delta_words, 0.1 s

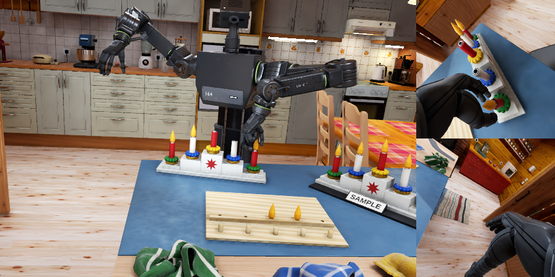R -335 144 1372, 0 100 0, -42 0 -91, 81, tips 13 -10 103, 18 89 104, 3 90 105, -11 90 102, -24 88 86. L 191 352 1236, 38 92 4, 92 -38 9, 29, tips 12 -18 104, 20 -60 105, 5 -60 105, -9 -34 54, -18 -32 49. Base. Camera 480, 2 26 96, 100 -7 0

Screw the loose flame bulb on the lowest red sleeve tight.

R right 0 L right 1 near 1 ccw 40 close 1t500500500i500500500m500500500r500500501l500500500 B500500500
